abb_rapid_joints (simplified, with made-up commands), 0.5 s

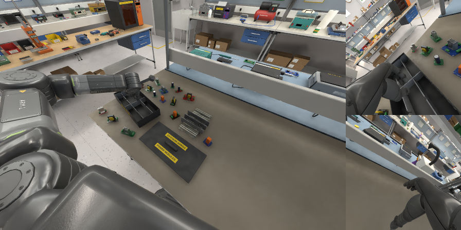R joints 137 84 -107 121 -104 95 -120, 380 -416 1175, 0 0 -100, 88 -48 0, 96, tips 15 -12 123, 21 106 124, 4 106 125, -13 107 122, -28 104 102. L joints 93 69 -109 104 44 -77 102, 481 459 940, 6 5 -100, -56 -82 -7, 11, tips 15 -34 125, 23 -60 125, 6 -60 125, -10 -40 66, -21 -39 59. Torso joints 335. Base. Head 23 49. Camera 69 32 1422, 59 26 -76, 40 -92 -1
T_ROB_R: MoveAbsJ [137.0,83.7,-107.0,120.9,-104.4,95.3,-119.5], v10, fine, tool0;
T_ROB_R: g_MoveTo 96.0;
T_ROB_R: Set_thumb [15.0,-12.0,123.1];
T_ROB_R: Set_index [21.1,105.7,124.2];
T_ROB_R: Set_middle [4.0,106.3,125.3];
T_ROB_R: Set_ring [-12.5,106.7,121.6];
T_ROB_R: Set_little [-28.1,104.4,102.2];
T_ROB_L: MoveAbsJ [93.5,68.7,-109.3,103.5,44.5,-77.2,102.3], v10, fine, tool0;
T_ROB_L: g_MoveTo 11.2;
T_ROB_L: Set_thumb [14.8,-33.7,124.7];
T_ROB_L: Set_index [23.3,-59.6,125.4];
T_ROB_L: Set_middle [6.1,-60.0,125.0];
T_ROB_L: Set_ring [-9.7,-40.5,65.6];
T_ROB_L: Set_little [-21.4,-39.2,59.3];
Set_torso [334.6];
Set_base [0.0,0.0,0.0];
Set_head [23.5,49.0];

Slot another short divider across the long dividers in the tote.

T_ROB_R: MoveAbsJ [137.2,83.6,-106.9,120.8,-104.2,95.5,-119.6], v10, fine, tool0;
T_ROB_L: MoveAbsJ [94.7,62.1,-110.8,117.9,40.6,-73.6,96.4], v300, fine, tool0;
T_ROB_L: g_MoveTo 10.9;
T_ROB_L: Set_thumb [14.8,-33.8,124.7];
T_ROB_L: Set_index [23.2,-60.0,125.4];
T_ROB_L: Set_middle [6.1,-59.9,125.0];
T_ROB_L: Set_ring [-9.8,-40.5,64.8];
T_ROB_L: Set_little [-21.2,-39.2,59.5];
Set_torso [333.0];
Set_base [0.0,0.2,0.0];
